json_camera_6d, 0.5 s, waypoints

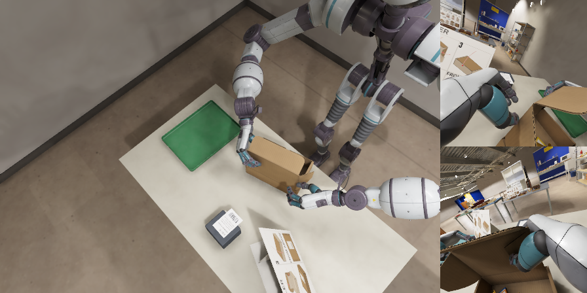R 174 64 1445, 62 76 17, -71 64 -28, 7, tips 18 45 151, 30 71 153, 5 74 154. L 310 175 1365, -43 -28 85, 80 -56 22, 25, tips 14 -31 153, 30 -76 155, 6 -78 155. Base. Camera 2291, -10 -47 -88
{"right": {"position": [0.174, 0.064, 1.445], "rotation": [0.328, -0.053, -0.943, -0.711, 0.644, -0.283], "gripper": 0.007, "thumb": [0.018, 0.045, 0.151], "index": [0.030, 0.071, 0.153], "middle": [0.005, 0.074, 0.154]}, "left": {"position": [0.310, 0.175, 1.365], "rotation": [-0.420, -0.776, -0.471, 0.797, -0.563, 0.218], "gripper": 0.025, "thumb": [0.014, -0.031, 0.153], "index": [0.030, -0.076, 0.155], "middle": [0.006, -0.078, 0.155]}, "base": [0.000, 0.000, 0.000]}

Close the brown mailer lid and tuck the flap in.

{"right": {"position": [0.179, 0.068, 1.444], "rotation": [0.323, -0.056, -0.945, -0.710, 0.646, -0.280], "gripper": 0.000, "thumb": [0.023, 0.055, 0.148], "index": [0.030, 0.065, 0.150], "middle": [0.006, 0.069, 0.152]}, "left": {"position": [0.291, 0.168, 1.374], "rotation": [-0.423, -0.772, -0.474, 0.790, -0.571, 0.225], "gripper": 0.006, "thumb": [0.021, -0.043, 0.153], "index": [0.030, -0.064, 0.155], "middle": [0.006, -0.068, 0.155]}, "base": [0.000, 0.000, 0.000]}
